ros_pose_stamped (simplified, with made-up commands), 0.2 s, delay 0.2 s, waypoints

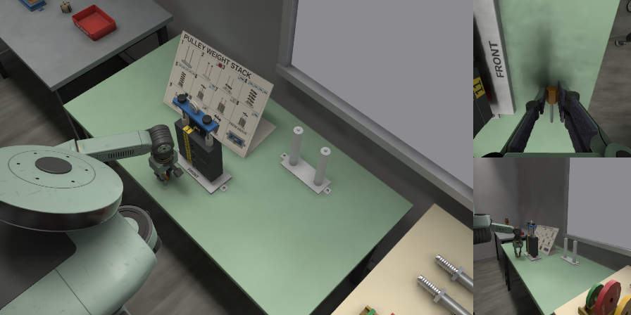R 507 281 21, 0 12 -99, -100 -5 0, 20. Base. Camera 83 -547 1418, 39 42 -82, 72 -69 -1
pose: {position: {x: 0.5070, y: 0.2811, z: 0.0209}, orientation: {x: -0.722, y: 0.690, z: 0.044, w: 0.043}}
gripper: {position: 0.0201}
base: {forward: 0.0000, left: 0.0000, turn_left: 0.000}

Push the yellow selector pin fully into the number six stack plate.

pose: {position: {x: 0.5083, y: 0.2794, z: 0.0517}, orientation: {x: -0.722, y: 0.689, z: 0.045, w: 0.043}}
gripper: {position: 0.0016}
base: {forward: 0.0000, left: -0.0005, turn_left: 0.000}
